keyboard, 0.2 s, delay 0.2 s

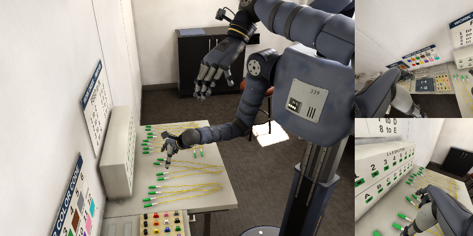R -94 788 923, -43 90 -10, -22 0 97, 72, tips 15 -12 123, 16 106 124, 6 44 75, -10 40 66, -22 39 60. L 89 316 657, 0 100 0, 84 0 54, 96, tips 15 12 123, 21 -106 124, 4 -106 125, -13 -107 122, -28 -104 102. Base. Camera 1787, -2 53 85, 100 5 0

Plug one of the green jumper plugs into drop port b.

R> f14 x9 thumb 0 9 1 index -1 -9 1
